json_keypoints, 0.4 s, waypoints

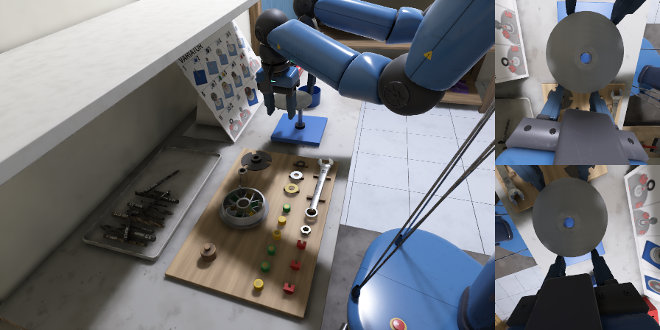R 523 -82 139, 0 16 -99, 100 4 0, 50. L 517 50 135, 1 -15 -99, -100 -4 0, 51. Base. Camera 164 693 544, 47 -62 -62, -84 -54 -9
{"right": {"points": [523.6, -101.1, 257.1, 488.2, -83.6, 138.5, 558.1, -80.5, 138.7]}, "left": {"points": [516.2, 68.0, 253.7, 481.5, 48.2, 135.1, 552.3, 51.3, 135.1]}, "base": [0.0, 0.0, 0.000]}

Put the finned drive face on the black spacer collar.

{"right": {"points": [521.4, -150.3, 250.8, 486.1, -130.6, 132.6, 555.6, -127.8, 132.8]}, "left": {"points": [513.9, 12.1, 248.0, 479.9, -9.8, 129.6, 550.3, -6.6, 129.8]}, "base": [-0.1, 0.0, 0.000]}
